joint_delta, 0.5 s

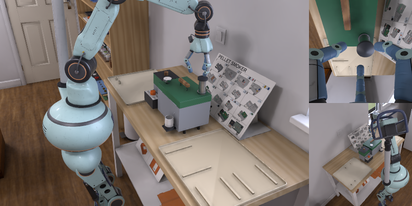R joints 29 21 85 2 70 1, 463 -252 304, 1 -1 -100, 86 -51 2, 61, tips 0 -39 147, 33 19 146, -33 19 146. Torso joints 321. Base. Camera -185 -1200 786, 36 79 -50, 91 -41 -1

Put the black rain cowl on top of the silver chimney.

R503344699501458495499t500500500i500500500m500501500 B500500500
